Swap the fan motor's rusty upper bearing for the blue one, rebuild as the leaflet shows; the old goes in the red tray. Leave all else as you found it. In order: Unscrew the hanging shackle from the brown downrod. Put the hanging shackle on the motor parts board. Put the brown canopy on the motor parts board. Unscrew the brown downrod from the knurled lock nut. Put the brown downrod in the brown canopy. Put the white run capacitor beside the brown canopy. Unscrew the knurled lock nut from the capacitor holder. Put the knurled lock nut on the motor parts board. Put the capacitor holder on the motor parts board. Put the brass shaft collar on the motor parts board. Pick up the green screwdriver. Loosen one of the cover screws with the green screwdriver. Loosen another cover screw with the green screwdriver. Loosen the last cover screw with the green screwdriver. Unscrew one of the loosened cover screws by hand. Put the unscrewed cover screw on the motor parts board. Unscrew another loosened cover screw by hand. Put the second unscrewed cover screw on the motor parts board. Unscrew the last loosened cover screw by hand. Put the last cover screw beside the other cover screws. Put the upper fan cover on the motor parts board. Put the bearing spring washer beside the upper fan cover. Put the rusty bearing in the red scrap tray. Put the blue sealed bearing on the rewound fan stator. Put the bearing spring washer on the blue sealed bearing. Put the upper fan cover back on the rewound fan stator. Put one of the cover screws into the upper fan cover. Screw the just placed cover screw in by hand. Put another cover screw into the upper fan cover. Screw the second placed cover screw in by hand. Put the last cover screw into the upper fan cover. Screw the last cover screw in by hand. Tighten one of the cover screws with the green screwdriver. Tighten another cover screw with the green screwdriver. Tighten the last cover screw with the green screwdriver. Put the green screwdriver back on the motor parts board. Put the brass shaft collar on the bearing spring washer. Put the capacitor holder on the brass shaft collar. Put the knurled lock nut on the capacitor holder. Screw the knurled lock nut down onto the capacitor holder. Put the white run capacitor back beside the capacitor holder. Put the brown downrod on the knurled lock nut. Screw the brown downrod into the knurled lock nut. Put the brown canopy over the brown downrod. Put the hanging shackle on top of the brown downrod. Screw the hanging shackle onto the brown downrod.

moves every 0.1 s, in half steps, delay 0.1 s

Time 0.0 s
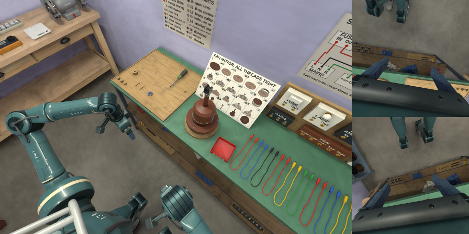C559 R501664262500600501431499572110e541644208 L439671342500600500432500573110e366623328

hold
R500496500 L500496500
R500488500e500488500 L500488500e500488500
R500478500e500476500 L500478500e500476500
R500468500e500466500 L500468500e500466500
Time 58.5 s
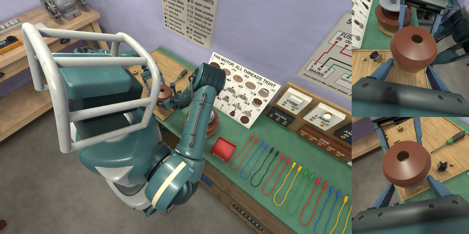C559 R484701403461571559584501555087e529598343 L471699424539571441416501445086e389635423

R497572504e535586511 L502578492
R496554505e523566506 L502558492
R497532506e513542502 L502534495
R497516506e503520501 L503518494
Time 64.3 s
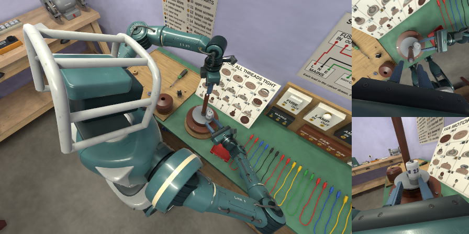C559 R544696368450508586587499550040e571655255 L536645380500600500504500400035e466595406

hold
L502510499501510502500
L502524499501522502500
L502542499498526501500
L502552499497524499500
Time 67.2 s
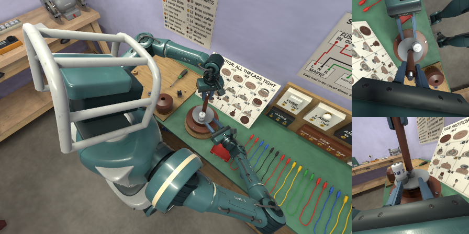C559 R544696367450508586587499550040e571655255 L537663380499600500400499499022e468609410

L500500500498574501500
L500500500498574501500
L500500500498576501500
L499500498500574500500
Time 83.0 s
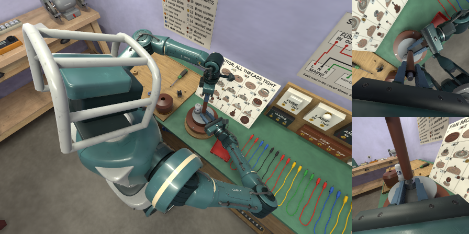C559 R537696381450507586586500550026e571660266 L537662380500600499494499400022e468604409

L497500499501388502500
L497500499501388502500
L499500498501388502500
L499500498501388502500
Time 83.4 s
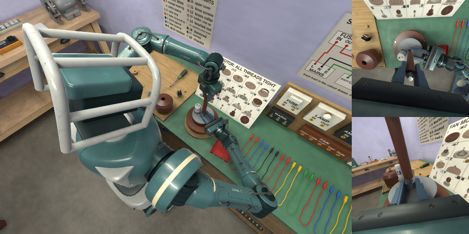C559 R537696381450507586586500550026e571660266 L537662380500600500570500429022e467600408

L500500500499388503500e501476488
L500500500499388503500
L499500498501386502500
L499500498500388500500
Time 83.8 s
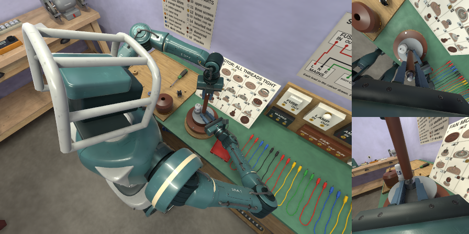C559 R537696381450507586586500550026e571660266 L537662380500600500600500504022e468595405

L500500500500404500514
L500500500500480500513
L500500500498562501500
L500500500498604501500
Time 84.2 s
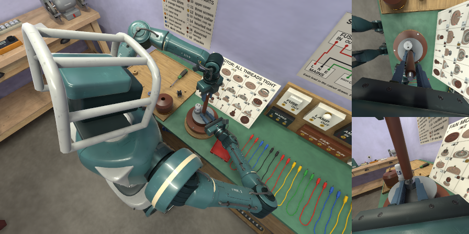C559 R537696381450507586586500550026e571660266 L537662380500600500592500540035e468595405

L501500502500612500500
L500500500500614500500
L500500500500614500500
L500500500498612501500
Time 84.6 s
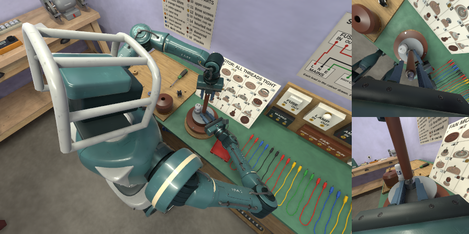C559 R537696381450507586587500550026e571660266 L537662380499600500592501460035e468599407

L500500500497612499500
L500500500499612498500
L500500500500614500500
L500500500500614500500
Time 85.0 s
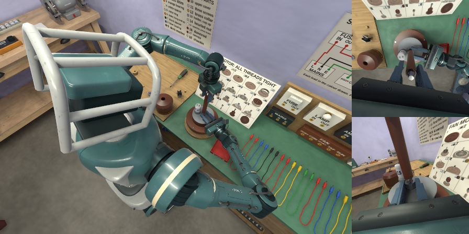C559 R537696381450507586587500550026e571660266 L537662380500600500532500405035e468604409

L502500499500612500500
L500500500498614501500
L502502499498612501500e501510502
L500500500500610500500
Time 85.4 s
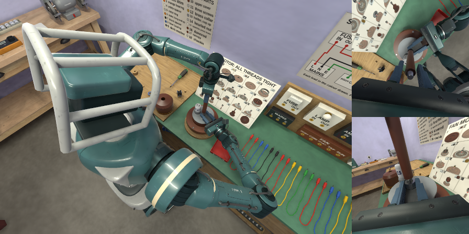C559 R537696381450507586587500550026e571660266 L537662380499600500442499419035e468607409

L500500500500612500500
L500500500498612501500
L500500500497612499500
L500502500499614498500
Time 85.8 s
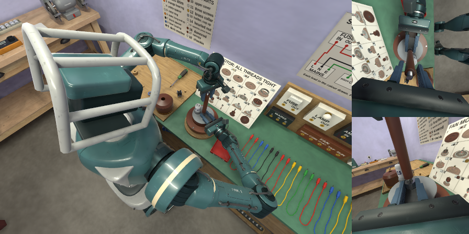C559 R537696381450507586587500550026e571660266 L537662380499600500402499478035e468609410

L500502500500612500500
L502500499500612500500
L502500499498612501500
L500500500498612501500
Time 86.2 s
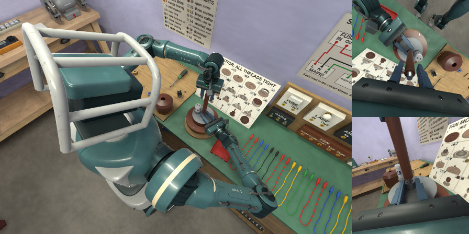C559 R537696381450507586587500550026e571660266 L537662380499600499425500566035e469612410

L500500500500610500500
L500500500500612500500
L500500500500606500500
L500500500500568500500
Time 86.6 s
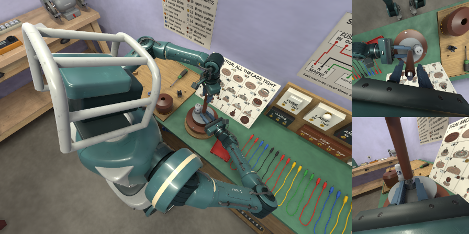C559 R537696381450507586587500550026e571660266 L537662380499600500487500599035e469614410

L500500500500524500500
hold
hold
L500500500500454500477e499488498
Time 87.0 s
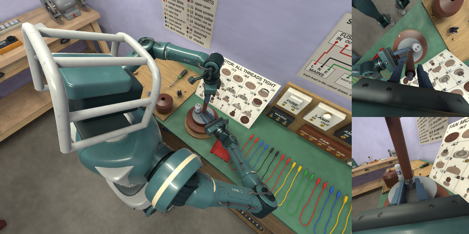C559 R537696381450507586587500550026e571660266 L537662380499600500507500600035e469614410

L500500500500408500500
L500500500500388500500
L500500500500386500500
L500500500503388501500
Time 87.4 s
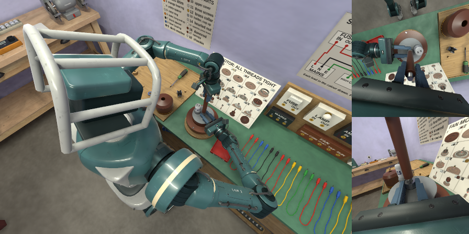C559 R537696381450507586586500550026e571660266 L537662380499600499446500584022e468611410

L501500502503388501500
L501500502502386499500
L499500503502386499500
L499500503503388501500
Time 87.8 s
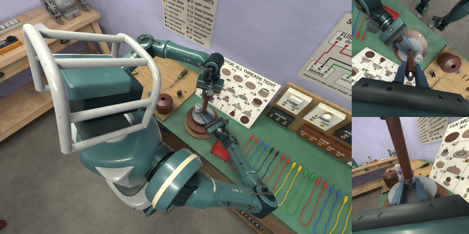C559 R537696381450507586586500550026e571660266 L537662380500600499400500505022e468610410

L499500503503388501500
L498500501503386501500e500480496
L498500501501386502500
L498500501501388502500
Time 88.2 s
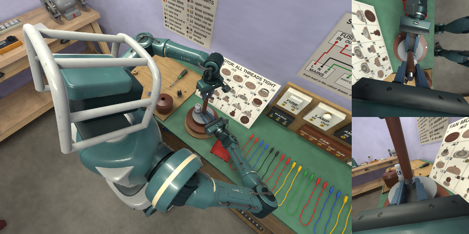C559 R537696381450507586586500550026e571660266 L537662380500600499422499438022e468607410

L500500500501388502500
L500500500501388502500
L500500500501386502500
L498500501501386502500
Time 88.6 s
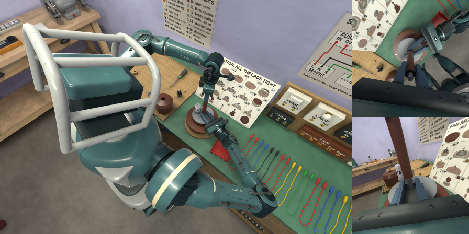C559 R537696381450507586586500550026e571660266 L537662380500600499494499400022e468604409

L498500501501388502500
L497500499501388502500
L499500498501388502500e502476490
L500500500501390502500
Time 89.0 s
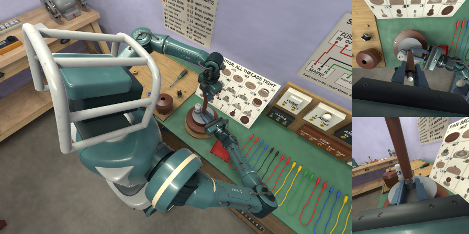C559 R537696381450507586586500550026e571660266 L537662380500600500577500437022e467600408

L500500500501388502500
L500498500501388502500
L500498500501386502500
L500498500500388500500
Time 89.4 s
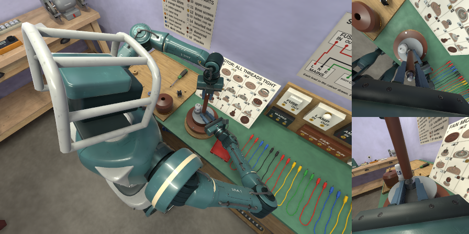C559 R537696381450507586586500550026e571660266 L537662380499600500599501515022e468596406

L500498500500396500500
L500496500500434500500
L500494500500476500500
hold
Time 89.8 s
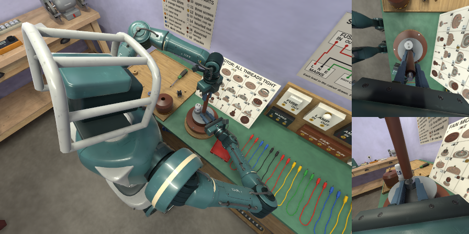C559 R537696381450507586586500550026e571660266 L537662380500600500580500560022e467593404

L500496500
L500496500
hold
hold
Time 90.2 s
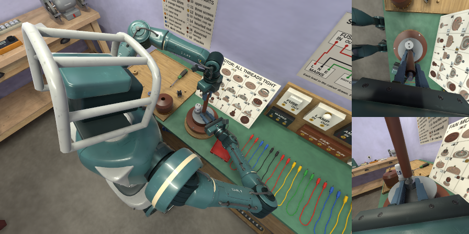C559 R537696381450507586587500550026e571660266 L537661380500600500580501560022e467593404

L500484500
L500466500
L500446500
L500436500
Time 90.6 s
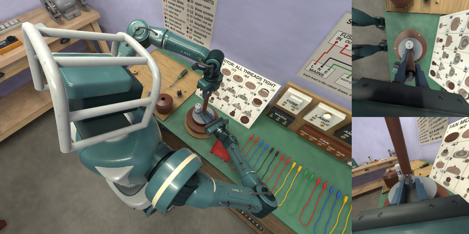C559 R537696381450507586586500550026e571660266 L537656380500600500580501560022e466591404

L495450503500504500500
L486474507500514500500
L461490521500534500500
L439496535500554500500
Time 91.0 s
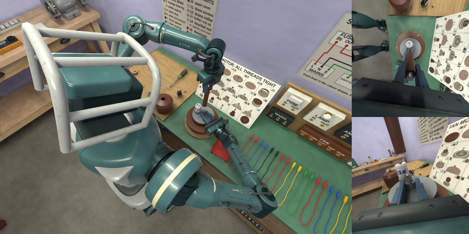C559 R537696381450507586586500550026e571660266 L534648381500600500584501554022e462588406

L423498543498568501500
L418500546498572501500
L416500547500574500500
L415500545500576500500
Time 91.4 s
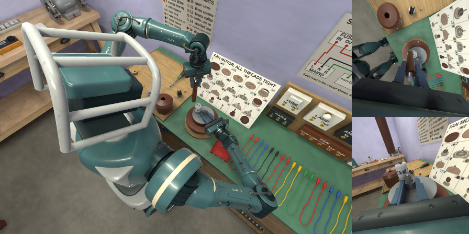C559 R537696381450507586586500550026e571660266 L518647391500600500600500507022e445590417

L416500547499576503500e414516534
L416502547499574503500
L421512544500574500500
L427528541500576500500
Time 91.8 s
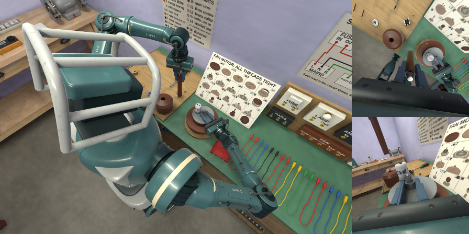C559 R537696381450507586586500550026e571660266 L500648401500600500588500453022e426595424

L436546536498576501500
L441560534498574501500
L442568531500574500500
L445566529500572500500e441538504
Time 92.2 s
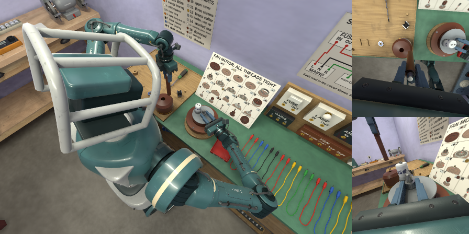C559 R537696381450507586586500550025e571660266 L484661409500600500544500410022e412606427

L458550522500556500500
L472532515500538500500
L486516507500520500500
hold
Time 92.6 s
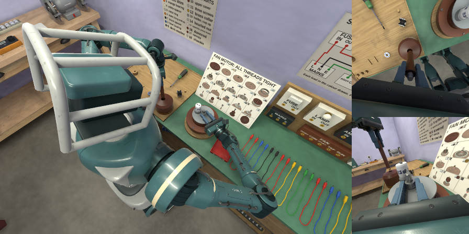C559 R537696380450507586586500550025e571660265 L478669413500600500515500401022e404610427

hold
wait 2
L501502502
L503506501
L504512500
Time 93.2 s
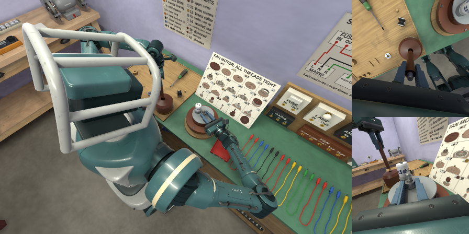C559 R537696381450507586587500550025e571660265 L478670413500600500514500401022e404611427

L504516500
L503518501
L502522499
L500534500
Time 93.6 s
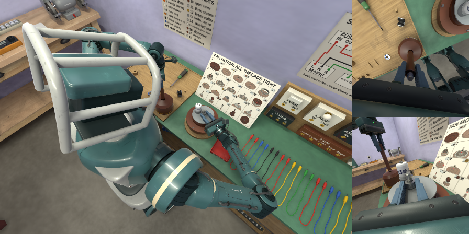C559 R537696381450507586587500550025e571660265 L479674413499600500515500401022e406612428

L500550500
L500568500
L500578500
L499576498e511526503
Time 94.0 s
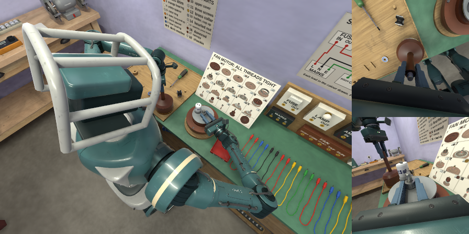C559 R537696381450507586587500550025e571660265 L479686413499600500515500401022e407618429

L499560498e513514502
L500538500e505514502
L500518500e503506501
hold
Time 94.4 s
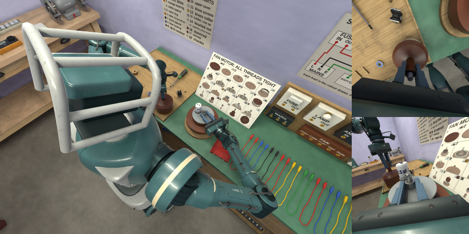C559 R537696381450507586587500550025e571660265 L479697413499600500515500401022e409621429

L500500500
hold
hold
L500500500500500500514
L500500500500500500512
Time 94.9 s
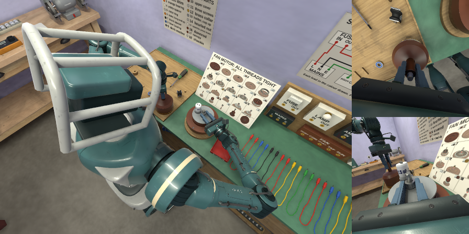C559 R537696381450507586587500550025e571660265 L479697413499600500515500401022e409621429

hold
hold
L500492500
L500476500
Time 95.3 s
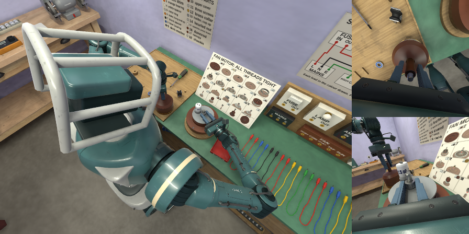C559 R537696381450507586587500550025e571660265 L479697413499600500515500401034e409620429

L500452500
L501430502
L504432500500502500515
L507454496
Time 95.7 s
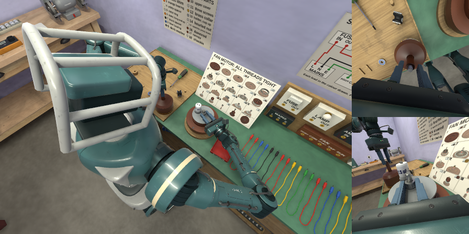C559 R537696380450507586587500550025e571660266 L479684413500600500514500401039e407616428

L524474485498508501500
L550484471498516501500
L572490462500524500500
L582492454500528500500e594484498
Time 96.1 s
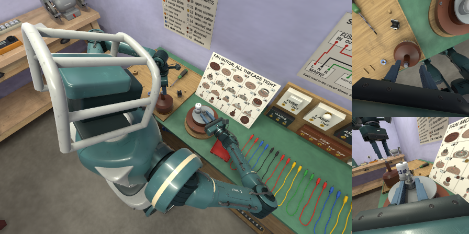C559 R537696381450507586587500550025e571660265 L486680409499600500506500400049e418614429

L587494451500530500500
L587496451502530499500
L589498450501530497500
L589500450499528498500
